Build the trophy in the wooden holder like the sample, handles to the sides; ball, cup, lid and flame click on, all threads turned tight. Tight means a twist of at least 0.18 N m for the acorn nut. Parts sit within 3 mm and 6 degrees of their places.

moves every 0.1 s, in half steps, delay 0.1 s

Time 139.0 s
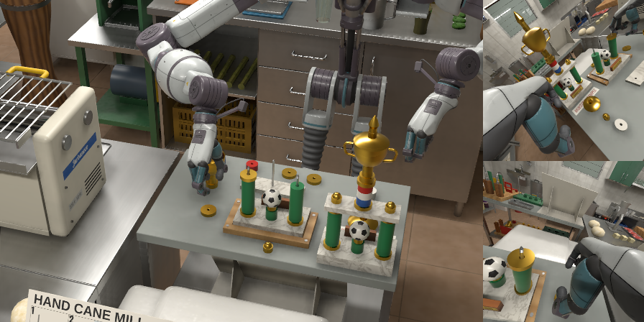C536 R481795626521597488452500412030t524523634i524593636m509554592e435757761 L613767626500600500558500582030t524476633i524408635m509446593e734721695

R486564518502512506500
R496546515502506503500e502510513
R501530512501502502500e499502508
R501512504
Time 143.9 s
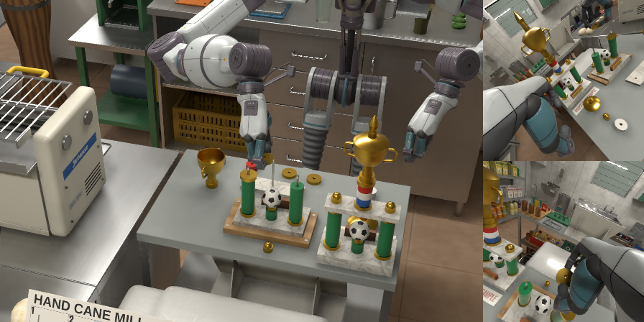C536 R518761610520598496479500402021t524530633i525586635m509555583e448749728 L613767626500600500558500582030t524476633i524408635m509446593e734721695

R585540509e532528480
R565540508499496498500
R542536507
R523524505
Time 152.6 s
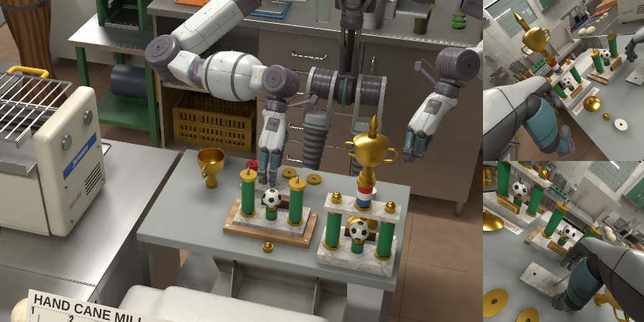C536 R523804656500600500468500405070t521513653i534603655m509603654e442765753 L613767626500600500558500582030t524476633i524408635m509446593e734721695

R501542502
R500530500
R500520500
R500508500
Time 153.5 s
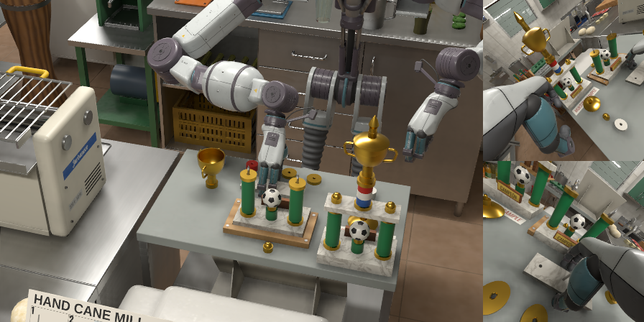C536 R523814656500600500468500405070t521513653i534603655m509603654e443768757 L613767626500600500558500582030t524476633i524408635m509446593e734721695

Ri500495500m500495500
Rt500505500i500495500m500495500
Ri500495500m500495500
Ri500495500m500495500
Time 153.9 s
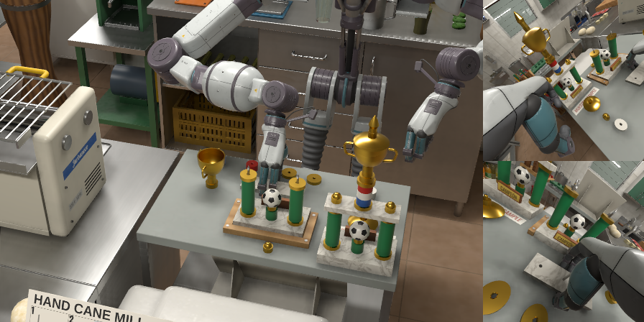C536 R523814656500600500468500405061t521516653i534597655m509596654e443768757 L613767626500600500558500582030t524476633i524408635m509446593e734721695

Rt500505500i500494500m500501500
Ri500494500
Rt500505500i500498500m500502500
Ri500497499m500497499
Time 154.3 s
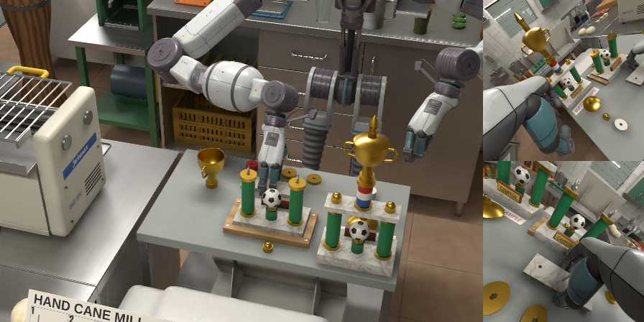C536 R523814656500600500468500405056t521518653i534593655m509595655e443768757 L613767626500600500558500582030t524476633i524408635m509446593e734721695

Rt501514498i499492498m500492498
Rt502524496i499488498m500488497
Rt502527495i498487498m500489498
R499498498t503528494i498485497m499489497
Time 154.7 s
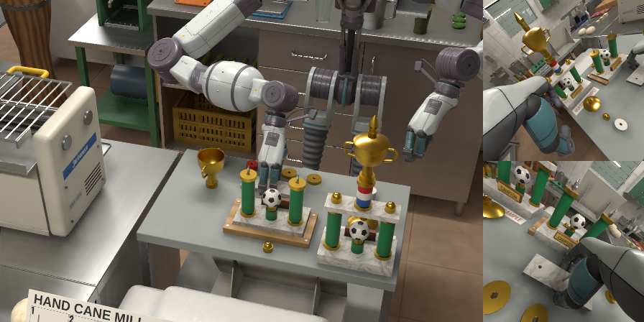C536 R524814656500600500468500405051t521520653i534591654m509592654e443768757 L613767626500600500558500582030t524476633i524408635m509446593e734721695

R499486498m499489497
R499468498
R500446497i499485497
R501426492500498500500e495472472
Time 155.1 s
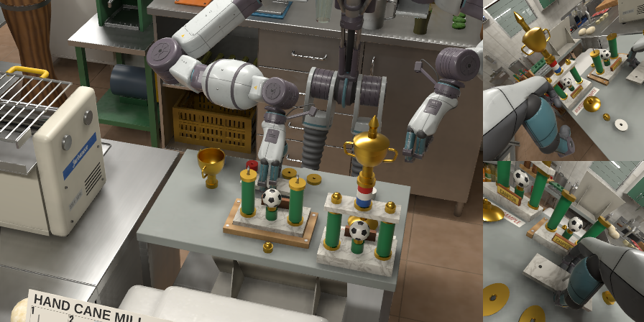C536 R523810655500600500468500405050t521521653i533591655m509592654e443768756 L613767626500600500558500582030t524476633i524408635m509446593e734721695

R506410484e496466459
R504402475500498500500e500464451
R501402467e503464449
R498404462501498502500e506464447
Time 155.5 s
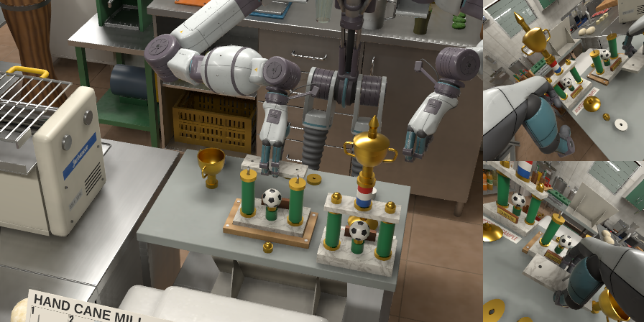C536 R524791651500600499469500405050t521521653i534591655m509592654e442761749 L613767626500600500558500582030t524476633i524408635m509446593e734721695

R496404456e508462445
R493410449500498500500e509462447
R489416439500498500500e510460449
R486432429500498500500e515466448
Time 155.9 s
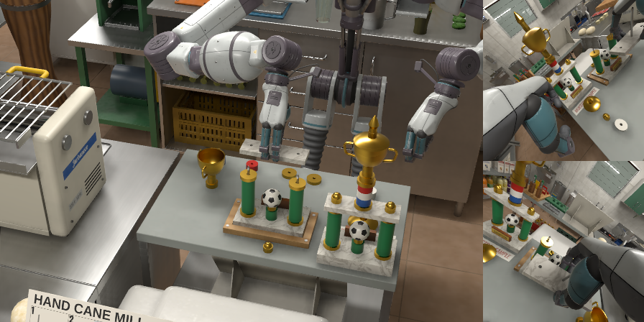C536 R522771641499600500470500404050t521521653i534591655m509592654e444753737 L613767626500600500558500582030t524476633i524408635m509446593e734721695

R487450419500498500500e520472449
R492476420500498500500e524484454
R497494426e523492464
R501510443498498501500e520500473
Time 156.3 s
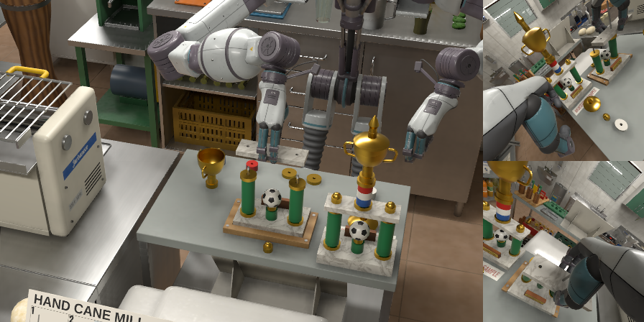C536 R520763624500600501472501404050t521521653i534591655m509592654e448747726 L613767626500600500558500582030t524476633i524408635m509446593e734721695

R504512460e516502484
R502510479e509504491
R503504493e502502499
hold
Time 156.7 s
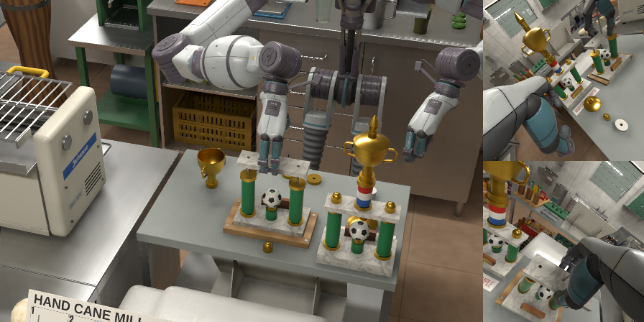C536 R521765616499600500473500404050t521521653i534591655m509592654e452747722 L613767626500600500558500582030t524476633i524408635m509446593e734721695

hold
R500498500499500498500
hold
hold
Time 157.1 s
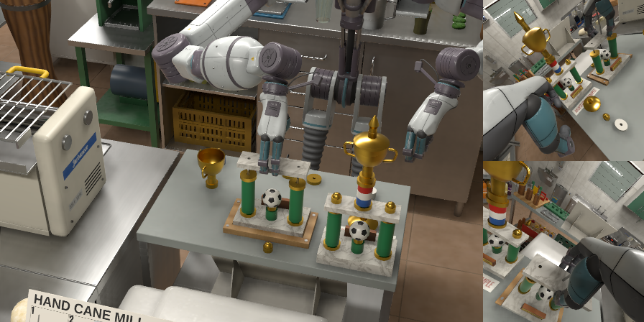C536 R521765616500600500473500404050t521521653i534591655m509592654e452747722 L613767626500600500558500582030t524476633i524408635m509446593e734721695

hold
hold
Rt502527495m500488497
R500496503
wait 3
R499504498
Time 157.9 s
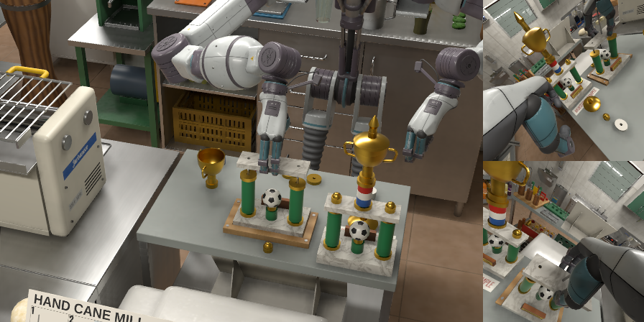C536 R521765617500600500473499404050t521521653i534591655m509592654e452747722 L613767626500600500558500582030t524476633i524408635m509446593e734721695

R499508496
R500514497
R500516500
R501522502
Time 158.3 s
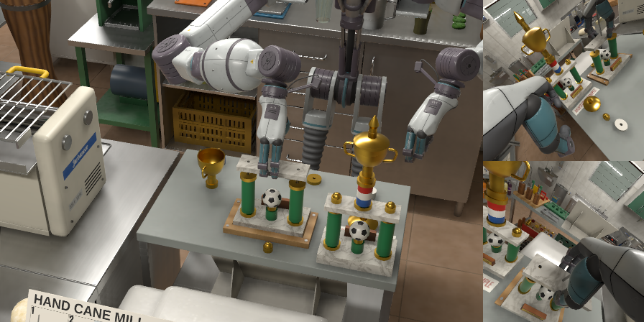C536 R521768616500600500473500404050t521521653i534591655m509592654e452748722 L613767626500600500558500582030t524476633i524408635m509446593e734721695

R500524500
R500522500
R498514501
R501504502
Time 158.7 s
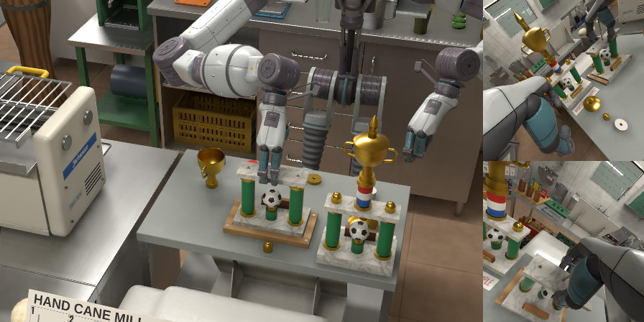C536 R521773616500600500473500404050t521521653i534591655m509592654e452751724 L613767626500600500558500582030t524476633i524408635m509446593e734721695

R501500502
hold
hold
R500500500t501520496i499489498m500491497
Rt500507499i500496499m500497499
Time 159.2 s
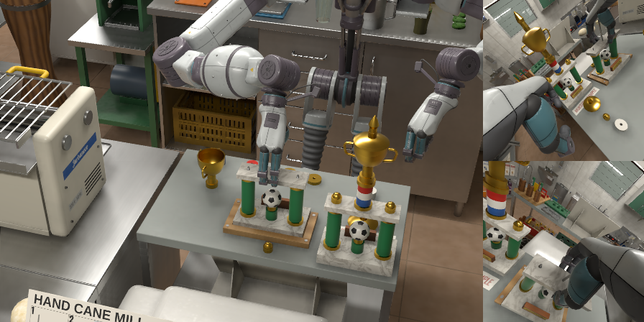C536 R521774616500600500473500404050t521521653i534591655m509592654e452751724 L613767626500600500558500582030t524476633i524408635m509446593e734721695

Rt500499500i500501500m500501500
R501496502
Ri500501500m500501500
Rt500499500
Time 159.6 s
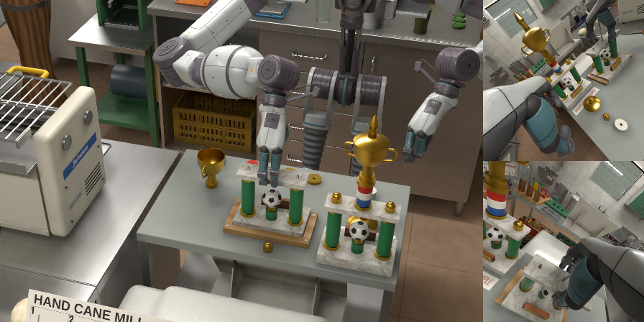C536 R521774616500600500473499404054t521519653i534593655m509593654e452751724 L613767626500600500558500582030t524476633i524408635m509446593e734721695

R500500500t500498500i500503500m500503500
Rt500495500i500507500m500506500
Rt500497500i499506500
Rt501500500i499503500
hold
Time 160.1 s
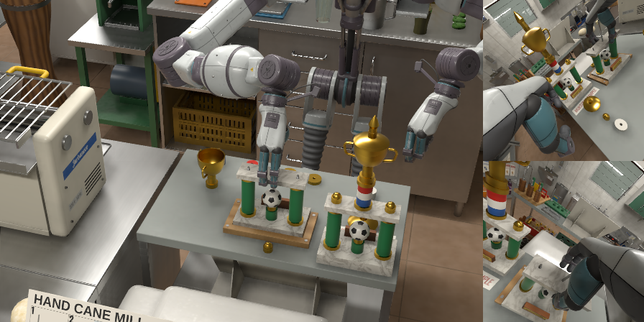C536 R521774616500600500473500404064t521515653i534599655m509599654e452751724 L613767626500600500558500582030t524476633i524408635m509446593e734721695

hold
R500496500t500501500
R500484500
R500472500
R503472500500498500500
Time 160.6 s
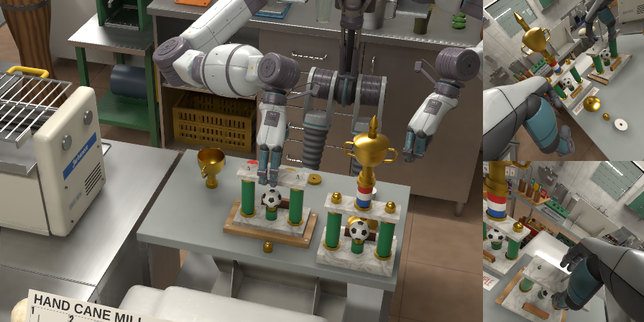C536 R521771616500600499473499404063t522517653i533600655m509600654e452751724 L613767626500600500558500582030t524476633i524408635m509446593e734721695

R504480499501496502500
R504490499
R502496499500498500500
hold
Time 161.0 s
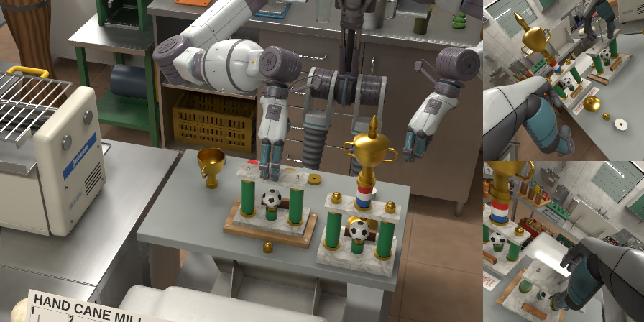C536 R521768616499600500475500403063t522517653i533600655m509600654e452749722 L613767626500600500558500582030t524476633i524408635m509446593e734721695

hold
R509484499500494500500t500502500i500498500m500498500 L500484500500504500500
R520468498500486500500t500505500i500495500m500495500 L500470500500508500500
R542452500500478500500t500508500i500492500m500492500e507472478 L502452499500514500500
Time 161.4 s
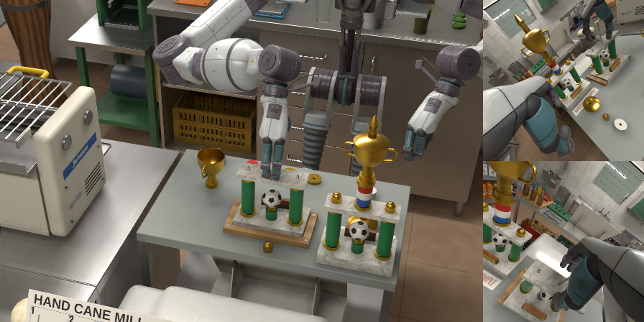C536 R523766616499600500478500402061t522518653i533598655m509599654e452749722 L613765626500600500559500581030t524476633i524408635m509446593e734721695

R558448503502472499500t500510500i500490500m500490500e511472470 L502442499500518500500
R576452510500466500500t500502500i500499500m500499500e519478467 L502436499500518500500
R586470518500464500500t500509498i500495499m499496499e524490471 L502446499502516499500
R592490523500464500500t499500500i500497500m500497500e524502475 L500454497500514500500
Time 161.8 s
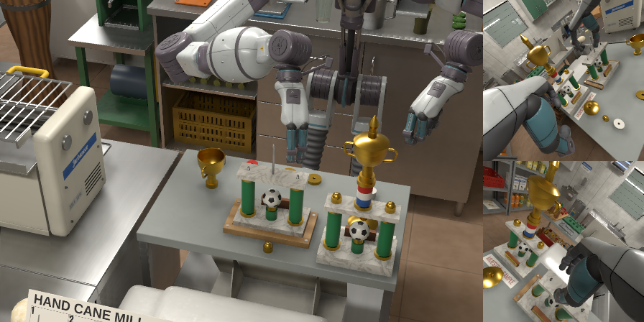C536 R536756618499600500500500400046t522525653i533591655m509591654e455744716 L613753626500600500569500573030t524476633i524408635m509446593e734717694

R591510529502464499500t500503500i500496500m500496500e524512483 L499466498500510500500
R589534532502464499500t500504500i500498500e524524488 L500486500
R582542530500464500500t501516497i499493498m500494498
R578556531502462499500t500500501i500499500m500499500
